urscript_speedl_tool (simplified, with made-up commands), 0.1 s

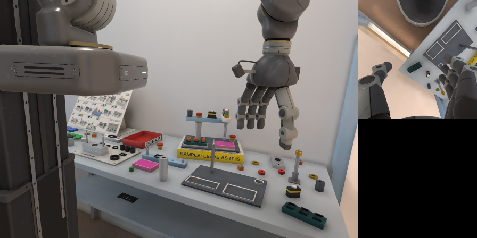R 219 132 530, 0 100 2, -18 -2 98, 128, tips 0 -78 176, 30 73 178, 0 73 178, -30 73 178. Base. Camera 385, 1 21 98, 100 -4 0

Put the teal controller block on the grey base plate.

speedl(in_tool([-0.175, 0.004, 0.222, -0.03, 0.03, 1.08]), a=5)
rq_move(68)
set_thumb([0.000, 0.022, -0.002])
set_index([0.000, -0.049, -0.004])
set_middle([0.000, -0.049, -0.004])
set_ring([0.000, -0.049, -0.004])
set_base([0.000, 0.000, 0.00])
